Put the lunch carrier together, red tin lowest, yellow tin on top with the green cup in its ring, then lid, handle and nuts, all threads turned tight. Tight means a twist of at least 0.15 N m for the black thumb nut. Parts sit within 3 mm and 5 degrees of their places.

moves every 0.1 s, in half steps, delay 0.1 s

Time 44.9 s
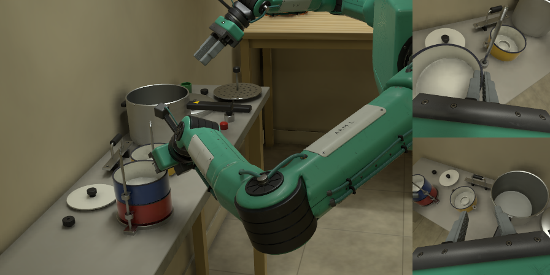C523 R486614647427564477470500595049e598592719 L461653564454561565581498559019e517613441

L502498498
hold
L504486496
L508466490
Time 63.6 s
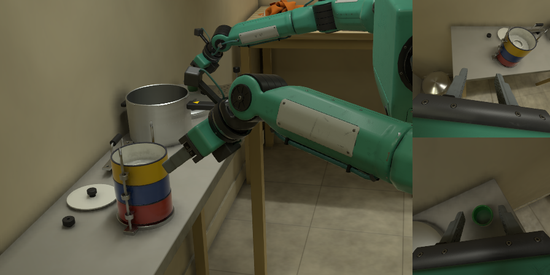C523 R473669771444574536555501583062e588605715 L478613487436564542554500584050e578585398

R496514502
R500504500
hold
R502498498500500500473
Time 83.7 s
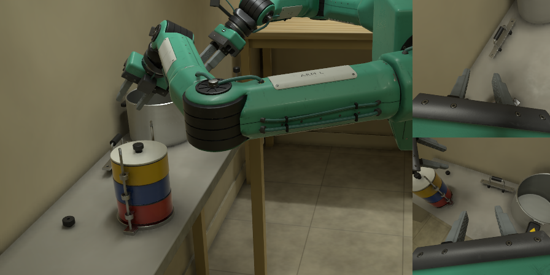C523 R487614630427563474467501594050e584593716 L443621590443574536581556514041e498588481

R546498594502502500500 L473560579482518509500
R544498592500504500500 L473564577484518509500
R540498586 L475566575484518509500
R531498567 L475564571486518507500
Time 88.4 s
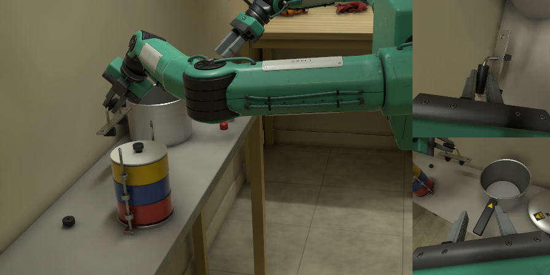C523 R501615661427564476470501595050e622585720 L428627609444575534573565479017e496585502

L522436409500506500500
L524446403500506498500
L526458399
L526468395500504500500
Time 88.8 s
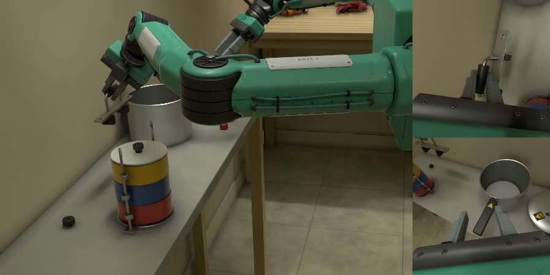C523 R501615660427564476470501595050e622585720 L432616593445575536573564476017e497581487

L528472393500504500500
L526474395500506500500
L526476401e532494407
L524480409500504500500e531494421
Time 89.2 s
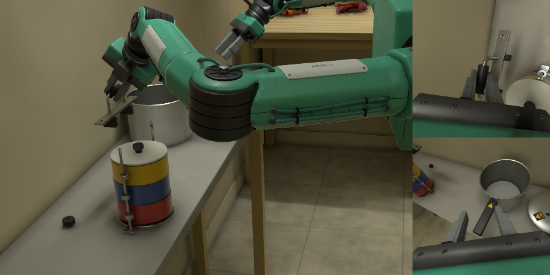C523 R501615660426564476470501595050e622585720 L438609569446575538572565473017e503579460

L519484429e526494441
L512490450
R502498498 L507494474
hold
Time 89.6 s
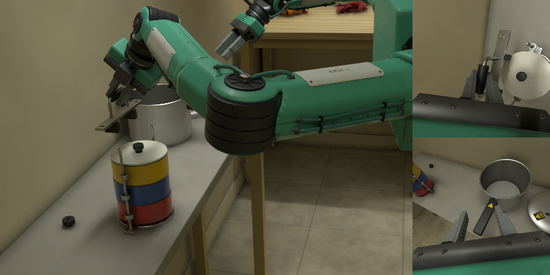C523 R501615660427564476470501595050e622585720 L441607556447575539571564473017e508578450

hold
hold
hold
L518498493502500500500
L535500487504500502500
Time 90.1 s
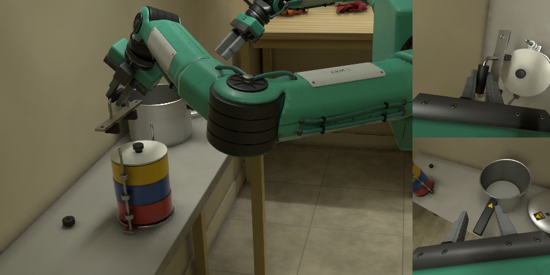C523 R501615660427564476470501595050e622585720 L442606556447575538571564473017e508578450

L541518486504498502500
L535538487504498502500
L520546493
L508540496
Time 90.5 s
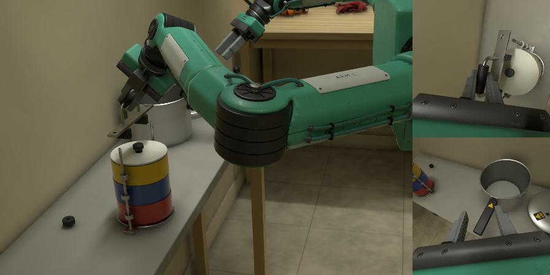C523 R501615660426564476470501595050e622585720 L449612554445573540571566475017e511582445

L502530498
L502522498
hold
hold
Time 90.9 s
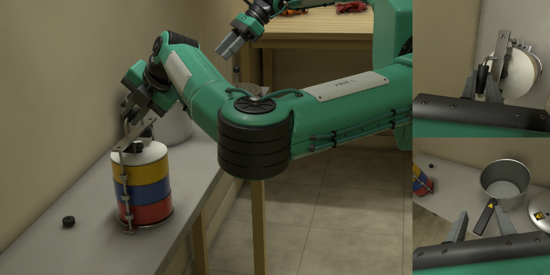C523 R501615660427564476470501595050e622585720 L449618554445574540571566475017e511585444

hold
L502498498
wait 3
L502500498
hold
hold
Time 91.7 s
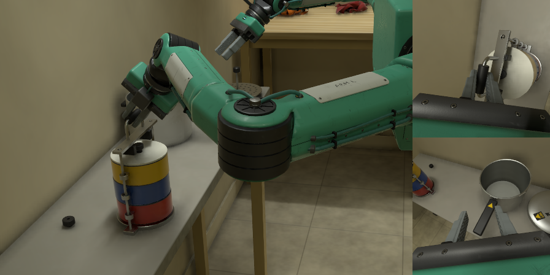C523 R501615660427564476470501595050e622585720 L449618554445574540571566475017e511585445

hold
L504498498
L504502500502502500500
L504508498
L502512498
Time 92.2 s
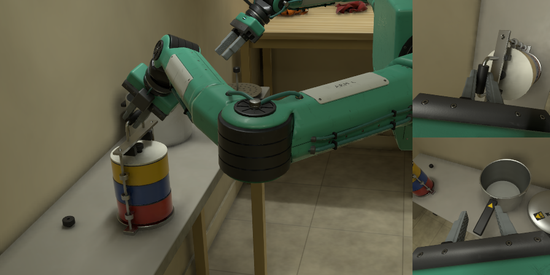C523 R501615660427564476470501595050e622585720 L449620554446573541571566475017e511586444

L502512498
L502510498
hold
hold
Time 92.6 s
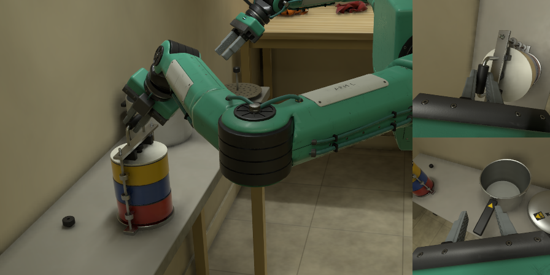C523 R501615660426564476470501595050e622585720 L449621554446573541570566474017e511587444

L502498498
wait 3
L502498498500500500517
hold
hold
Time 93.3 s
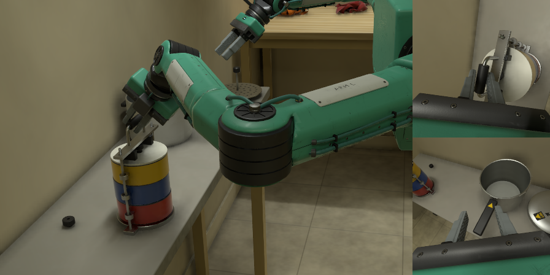C523 R501615660427564476470501595050e622585720 L449621554446573541570566475034e511587444

hold
L504492496
L508476492
L510452488502498498510
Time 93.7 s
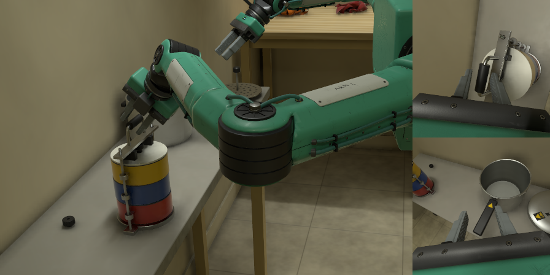C523 R501615660427564476470501595050e622585720 L449621554446573541571566475034e511587444

L508426488504492492500
L491420488509486486514
L453440484515482483500
L417466479517478479500
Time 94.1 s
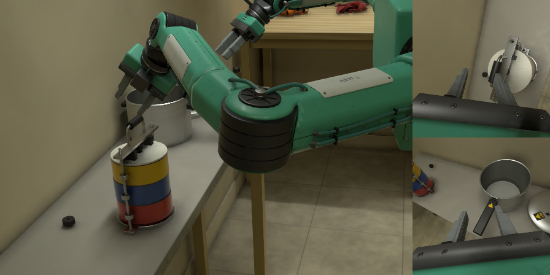C523 R501615660426564476470501595050e622585720 L447605551448575541578561485048e511581444

L399486476517478479500
L397496476517478481500
Re494502500 L401508476517476481500e478506539
L407522476519476479500
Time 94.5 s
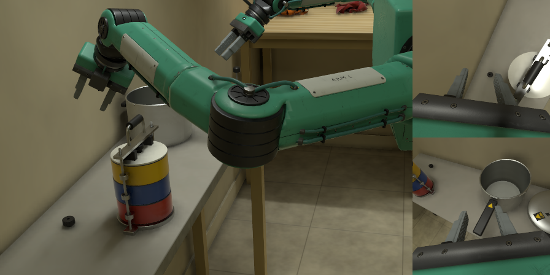C523 R501615660427564477470501595050e622585720 L425605546454578542587548506048e507582451

L417544479519474477500
L433568483519472475500
L452588488519472475500
L472598491519476477500
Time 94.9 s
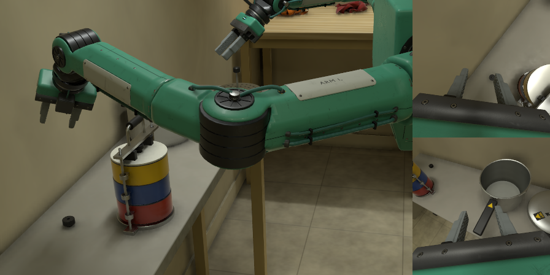C523 R501615660427564477470501595050e622585720 L411618543460580545591529528048e504589459

L488604496517478481500
L498602498517478481500
L502604498517478481500
L504602498515480483500
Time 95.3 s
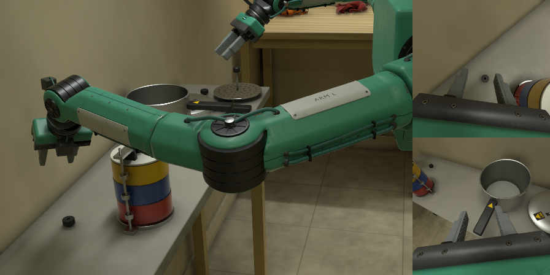C523 R501615660427564476470501595050e622585720 L409640543465580549588511545048e504600461

L504600500513482485500
L504586500511486486500
L504564500
L502538498502498498500
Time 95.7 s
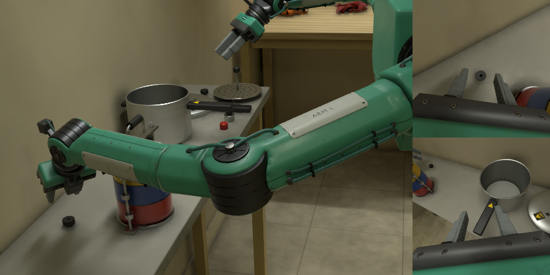C523 R501615660427564476470501595050e622585720 L409657543467579552584500554048e505608463

L502518496
hold
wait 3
L502496500
hold
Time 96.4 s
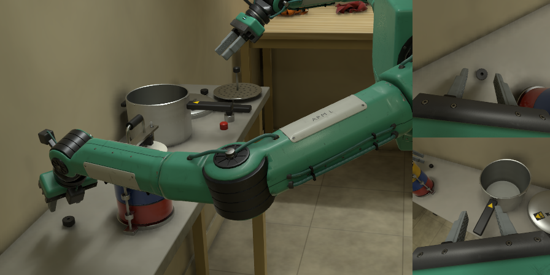C523 R501615660427564476470501595050e622585720 L409661543467579552584500554048e505611463

hold
hold
L504514500
L506532504
L506546508
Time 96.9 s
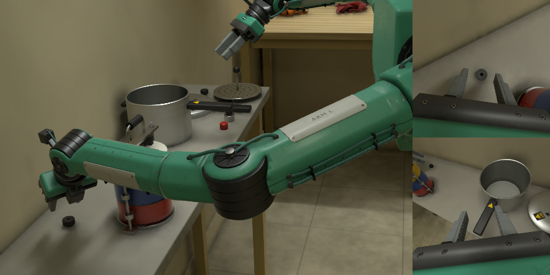C523 R501615660427564476470501595050e622585720 L409663543467579552584500554048e505612464

L502546510
L498540510
L498530508
L500516504
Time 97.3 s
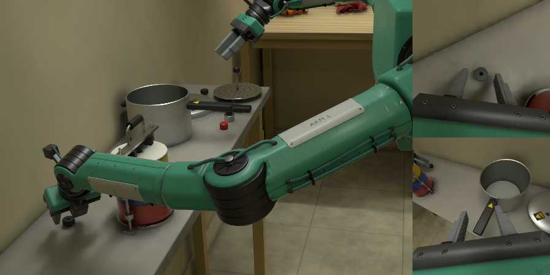C523 R501615660427564476470501595050e622585720 L409672546467579552584500554048e505616468

hold
L500498496
L500498496500500502474
hold
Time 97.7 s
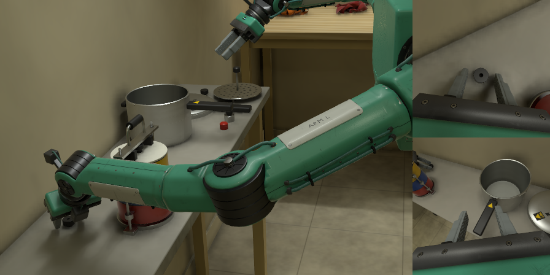C523 R501615660427564476470501595050e622585720 L409674546467579552584500554048e505617469

hold
hold
hold
L502496498500500500494
hold
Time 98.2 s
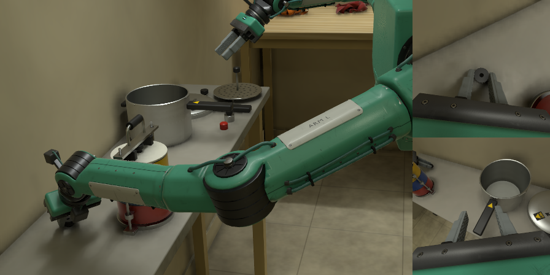C523 R501615660427564476470501595050e622585720 L409674546467579552584500554026e505617469

hold
hold
L502476498
L502450498500498500500
L500418494500496500500
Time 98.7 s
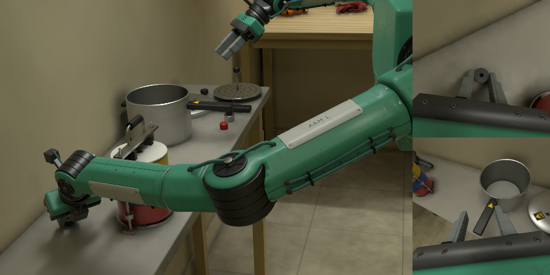C523 R501615660427564476470501595050e622585720 L409673546467579552584500554026e505616468

L498400492500494500500
L496388492502490500500
L494386490500488500500
L494386490500490500500
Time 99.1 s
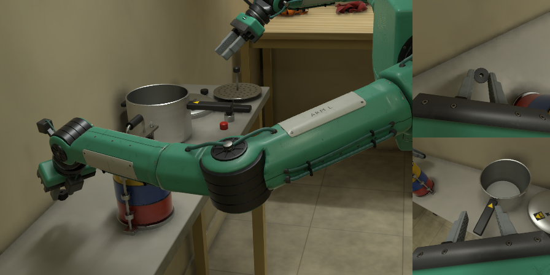C523 R501615660426564476470501595050e622585720 L408651545463579550581500559026e504604463

L494386488500490500500
L503388486500488500500e496438490
L511388482500486500500
L529396473500486500500
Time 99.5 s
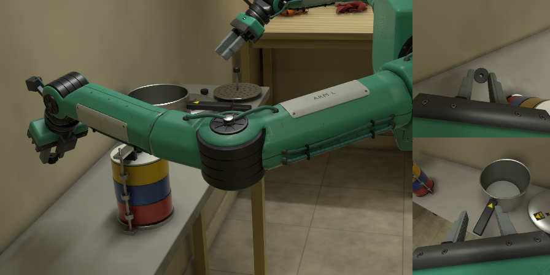C523 R501615660427564476470501595050e622585720 L407627542459579546575500566026e503591460

L548412464500486498500
L572440455500486498500
L590472450500488500500
L602500448500488500500
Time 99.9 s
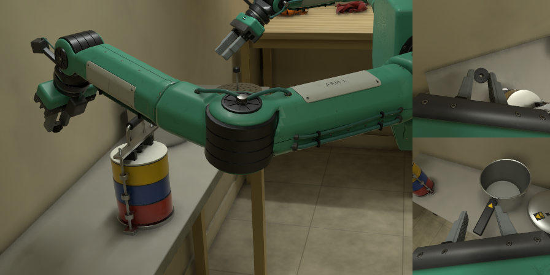C523 R501615660427564476470501595050e622585720 L418611535455579541568500574026e510585446

L604516454500490498500
L595534468500490498500
L585544481500492498500
L566542491
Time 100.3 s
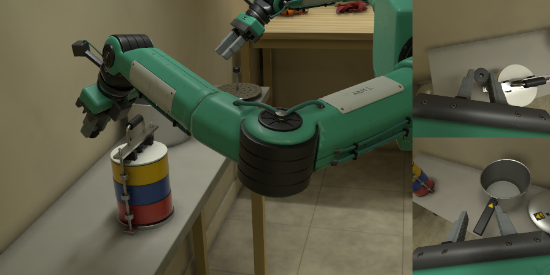C523 R501615660426564476470501595050e622585720 L438615527451579538561500579026e520588431

L544528494
L524516495
hold
hold
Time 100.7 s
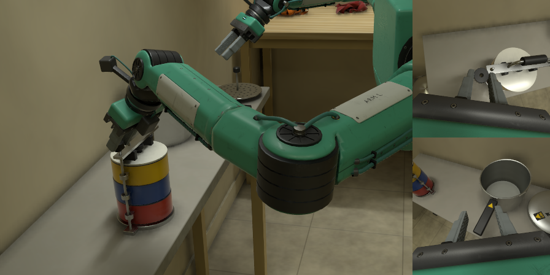C523 R501615660427564476470501595050e622585720 L446621526451579537561500579026e523589428

hold
L499498520
L498502540e473496531
L496510546
